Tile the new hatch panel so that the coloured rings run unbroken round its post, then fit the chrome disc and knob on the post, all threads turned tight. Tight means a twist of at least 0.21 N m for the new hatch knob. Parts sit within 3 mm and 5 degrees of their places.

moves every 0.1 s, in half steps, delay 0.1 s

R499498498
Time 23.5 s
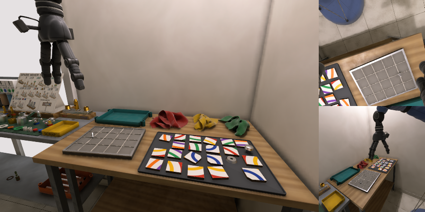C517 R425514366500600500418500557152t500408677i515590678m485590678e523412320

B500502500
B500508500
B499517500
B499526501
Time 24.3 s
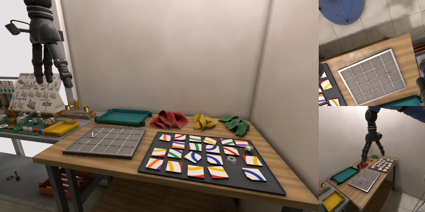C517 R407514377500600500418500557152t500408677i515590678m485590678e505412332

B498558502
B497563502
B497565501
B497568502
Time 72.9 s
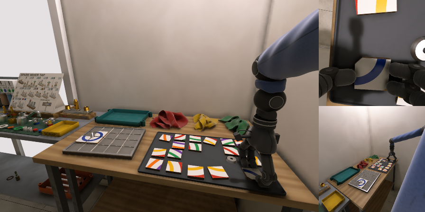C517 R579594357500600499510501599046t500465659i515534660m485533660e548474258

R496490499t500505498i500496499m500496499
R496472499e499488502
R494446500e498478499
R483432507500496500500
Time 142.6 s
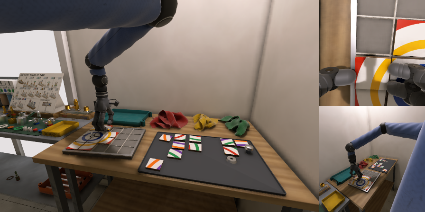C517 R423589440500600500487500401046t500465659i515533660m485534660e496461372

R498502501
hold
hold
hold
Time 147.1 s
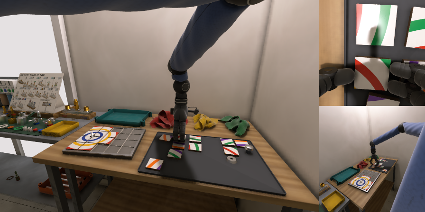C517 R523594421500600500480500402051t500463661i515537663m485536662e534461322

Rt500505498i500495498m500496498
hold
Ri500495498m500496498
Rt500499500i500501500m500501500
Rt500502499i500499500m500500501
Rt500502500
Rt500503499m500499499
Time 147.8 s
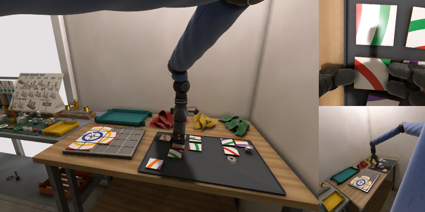C517 R523594421500600500480500402046t500465660i515534661m485533660e534461322

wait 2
Ri500498499
R498496499t500503498m500498499
R498494499
R498492499
R498490501i500497498m500497499
R496482501
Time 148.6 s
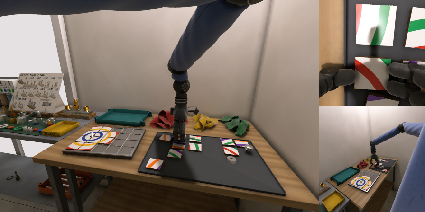C517 R524593421500600500480500402046t500465659i515534661m485534660e534461321

R494460500t500504498
R489440497
R474436491e496468493
R454444485e496468493
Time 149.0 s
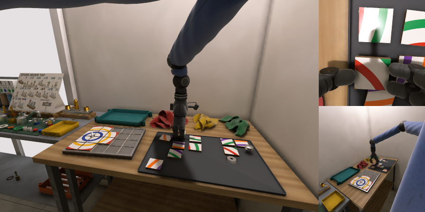C517 R522585421501600501479501402046t500465659i515534660m485533660e534455319

R427458478498498501500e496478495
R406474472498496501500e498488499
R392488468e497494503
R381494465500496500500e495496510
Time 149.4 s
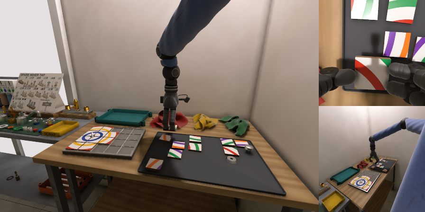C517 R506577416501600501481501402046t500465659i515534660m485533660e533450318

R376498462e493500517
R378496464499496502500e490500522
R376498464499496502500e486500529
R376498464499496502500
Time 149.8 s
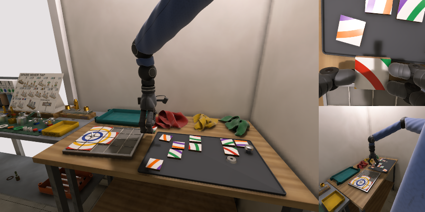C517 R480577408501600501484501401046t500465659i515534660m485533660e531449323

R376498464499496502500
R378502464
R380510463498496501500e471508557
R383522464e467512564
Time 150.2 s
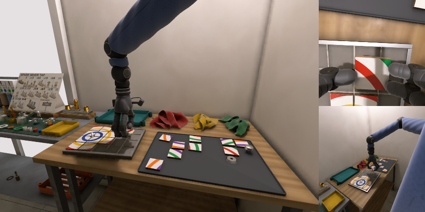C517 R454578400501600501486501401046t500465659i515534660m485533660e525450334

R397530471501496502500e468522560
R418536477
R447530483
R465522488
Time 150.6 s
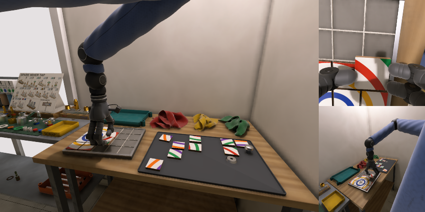C517 R435585394501600501488501401046t500465659i515534660m485533660e519454346

R484510494
R493502498
hold
hold
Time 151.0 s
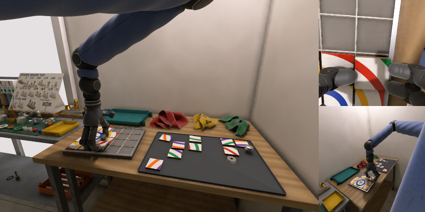C517 R432587393500600501488501401046t500465659i515534660m485533660e518456347

R498502501
R498508501
R496512501
R496510501500502500500
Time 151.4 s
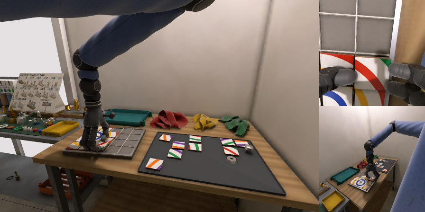C517 R432589394500600501488501401046t500465659i515534660m485533660e518457348

R498506501
hold
R498500499
hold
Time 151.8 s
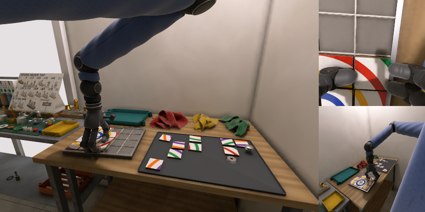C517 R432590394500600501487501401046t500465659i515534660m485533660e518458348

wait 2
Rt500502499i500498499m500498499
R498496501t500499500i500499500m500499500
Rt500499501i500502501m500502501
R498494499t500499503
R498492499t500499501i500502502m500503502
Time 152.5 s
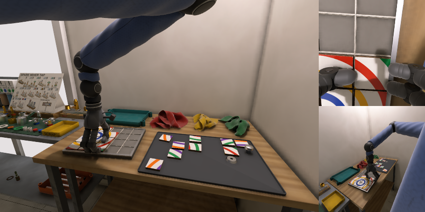C517 R432590394500600501487501401047t500464659i515534660m485534660e518458348

R498490499t500499501
R498480501i500501501
R502462499e502470485
R515450500
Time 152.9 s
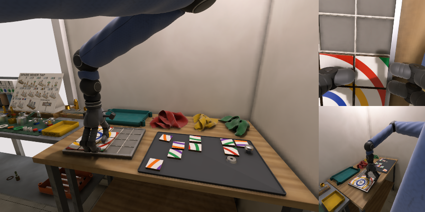C517 R432587394500600501487501401050t500463661i515536662m485536662e518454347

R533452498
R560464497
R589474498499502498500
R608486497498504499500e551494413
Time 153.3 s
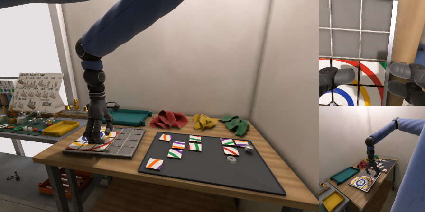C517 R442578393500600501487501401050t500463661i515536662m485536662e525449334

R621492499e550502410
R627496497500502500500e547508406
R627498497501504498500e544510409
R629498499501504498500e537512416
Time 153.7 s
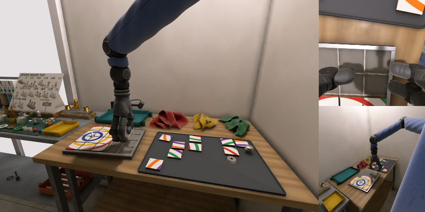C517 R468577393499600500485500401050t500463661i515536662m485536662e535450315

R629498497e529510424
R627498497499502498500e523506432
R627496497499504498500
R627496497
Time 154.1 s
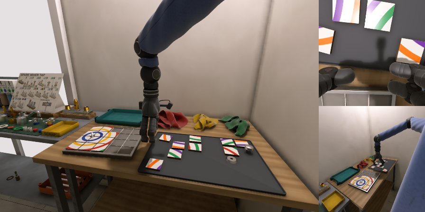C517 R497577392499600500483500401050t500463661i515536662m485536662e540451299

R629498499501504498500
R627498497501504498500e510508464
R627496497e506504473
R629494499499504496500e506508484
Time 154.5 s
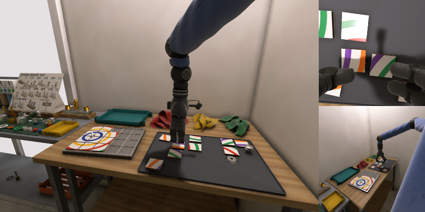C517 R525578392499600500481500402050t500463661i515536662m485536662e542453290

R625498498e505512490
R627506497501504498500e504514499
R625516498e504520505
R615530499501502498500e503526516
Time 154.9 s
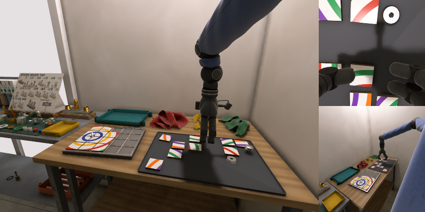C517 R553579391499600500478500402050t500463661i515536662m485536662e543455289

R596540498
R571540499501502496500
R542530502e507546515
R519516501e507542508
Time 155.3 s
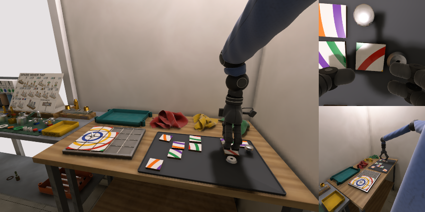C517 R573587391500600500477500403050t500463661i515536662m485536662e544462292

R506506498e504526501
hold
hold
hold
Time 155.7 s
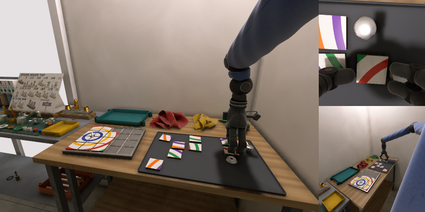C517 R575589391501600500477501403050t500463661i515536662m485536662e545464291

hold
hold
R496496499
hold
R496496501
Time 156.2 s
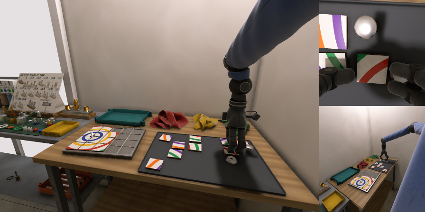C517 R574589391501600500477501403050t500463661i515536662m485536662e545464291

hold
hold
R498506499
R498514499
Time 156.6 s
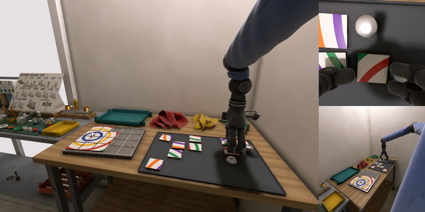C517 R574589391501600500477501403050t500463661i515536662m485536662e545465292

R498518499
R498514501
R498508501
R498504499
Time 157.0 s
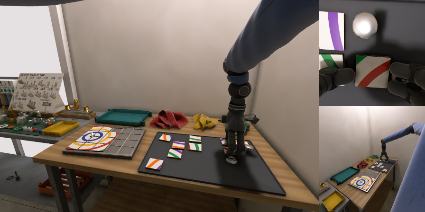C517 R574593391501600500477500403050t500463661i515536662m485536662e545467292

hold
hold
hold
hold
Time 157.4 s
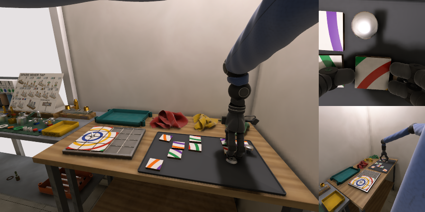C517 R574594391501600501477501403050t500463661i515536662m485536662e545467292

Rt500504498i500496498m500495498
Rt500505498i500495498
Rm500495498
Rt500499500i500501500m500501500
Rt500501499i500499500m500499500
Rt500502499
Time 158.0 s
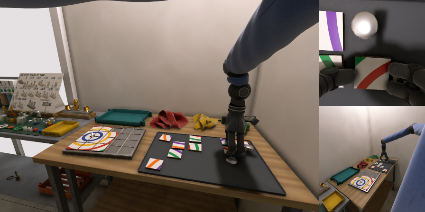C517 R574594391501600500477500403046t500465659i515533660m485533660e545467292

Rt500503498i500498499m500498499
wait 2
Ri500498499
R498494499t500504499i500497499
Rm500497499
R498492501t500505498
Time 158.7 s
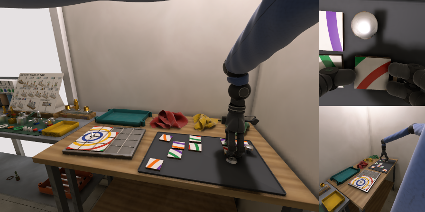C517 R574594391501600500477500403046t500465659i515533660m485533660e545467292

R496488501
R496480499
R494460500
R490440503
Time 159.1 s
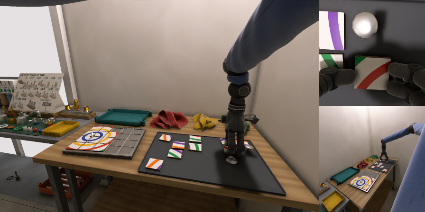C517 R574591391501600500477500403046t500465659i515533660m485533660e545465291

R471436509
R450446515
R425460527498498501500e492480521
R402474534e490484530
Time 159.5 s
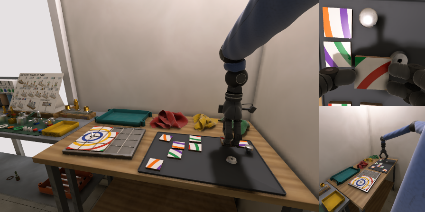C517 R567579393501600501477501403046t500465659i515533660m485533660e544459291

R384486539500498500500e491494534
R376492540501496502500e491498538
R370496541e489498545
R371496543501498502500e485500555
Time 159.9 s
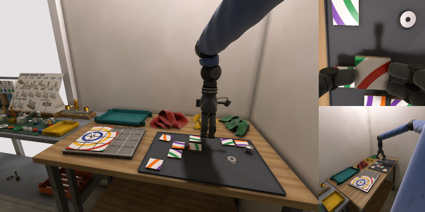C517 R543577402501600500479501402046t500465659i515533660m485533660e541457299

R371498543500496500500e483502562
R373496543e480502565
R368496542499498502500e477500568
R370498541499496502500
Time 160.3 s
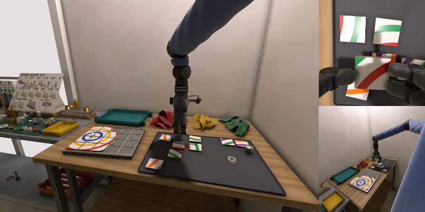C517 R515577411501600500481501402046t500465659i515533660m485533660e537456313

R375496542
R371498543501496502500
R373496543e461502579
R370496541e456502582
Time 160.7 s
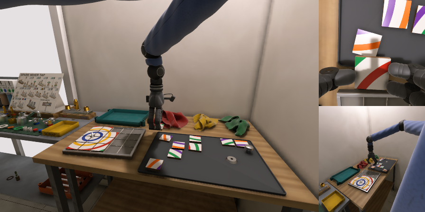C517 R488577421501600500484500401046t500465659i515533660m485533660e529456330

R371496543500498500500e443476586
R371500543500496500500e433470589
R373508543e434490587
R382520538501496502500e442518578
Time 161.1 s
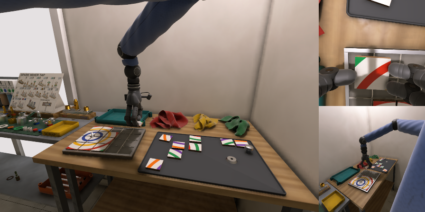C517 R461578430501600500485500401046t500465659i515533660m485533660e515452349

R397530533e448528570
R414536526
R441530518
R464522511
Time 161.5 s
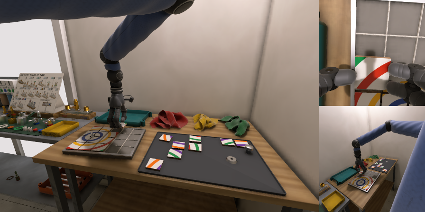C517 R440585437500600500487500401046t500465659i515533660m485533660e505457363

R482508503502498499500
R494500500
hold
hold
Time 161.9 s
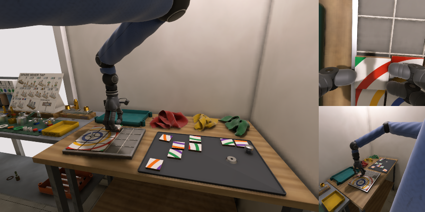C517 R437587438501600500488500401046t500465659i515533660m485533660e504458364

hold
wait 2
R499498498
hold
hold
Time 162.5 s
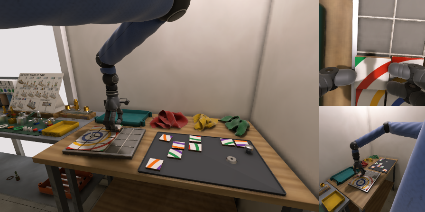C517 R438587438501600500488501401046t500465659i515533660m485533660e504458364

hold
R496504499
R496508499500502500500
R498510501
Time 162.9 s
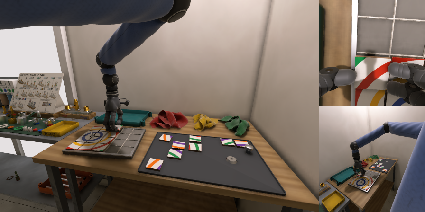C517 R437588438500600500487500401046t500465659i515533660m485533660e504459364

R498508501
R498506499
R498502499
hold
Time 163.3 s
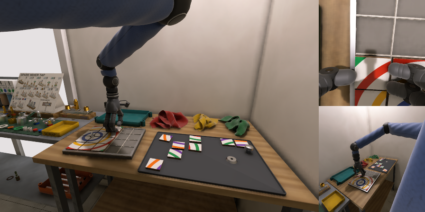C517 R437590438500600500487500401046t500465659i515533660m485533660e504460364

hold
Rt500504499
Rt500501500i500499500m500499500
Rt500499501i500501500m500501500
R498496499t500499501i500502501m500502501
R498494499t500499501
R498492501t500499501i500502502m500502502
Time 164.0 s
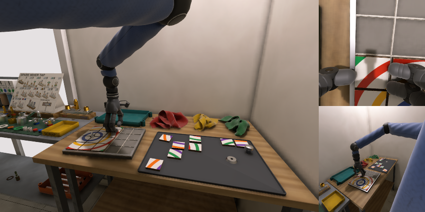C517 R437590438500600500487500401048t500464660i515534661m485534660e504460364

R498486501t500499501
R499470498
R505454496500504500500
R522450496500512500500
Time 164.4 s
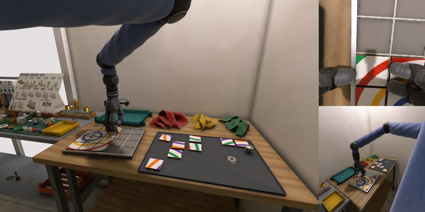C517 R438586438500600500486501401050t500463661i515536662m485536662e505457362

R541456492500520500500e524478468
R569470485500530500500e537486455
R588480482500540500500
R606490478498548501500
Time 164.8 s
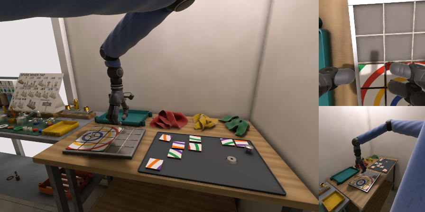C517 R449578435500600501469501405050t500463661i515536662m485536662e513453353

R614496476498552501500
R614498476500552500500e550514437
R616496477499554498500e542502439
R616496477499554498500e529480445
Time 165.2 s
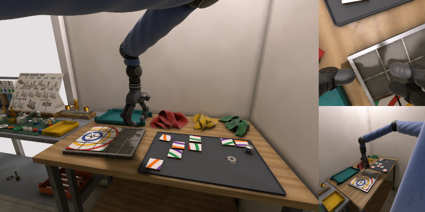C517 R474577431500600500435500424050t500463661i515536662m485536662e524455338

R618498475499552498500e529488445
R618496477499552498500e533506444
R618498475499554498500e534518446
R614498476499552498500e529518451
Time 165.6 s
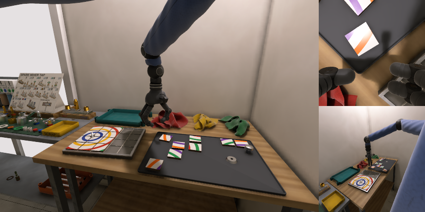C517 R500577425500600500411500455050t500463661i515536662m485536662e531455326

R614500476499552498500e527522456
R612510477499552498500e524528461
R612524477501550498500e522534468
R595536482501542498500e518538476
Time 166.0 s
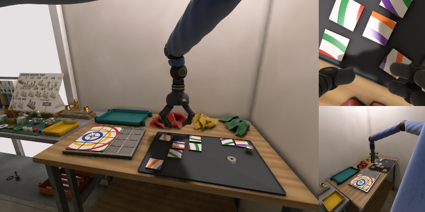C517 R526579420499600499400499493050t500463661i515536662m485536662e536459317

R577540485499536498500e512540490
R551536489499524498500e507532496
R529526493501514498500
R511510497501506498500
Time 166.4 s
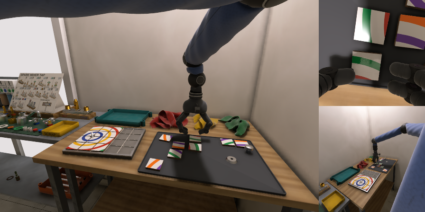C517 R541588417499600499401499516050t500463661i515536662m485536662e538465314

hold
hold
hold
R498508499
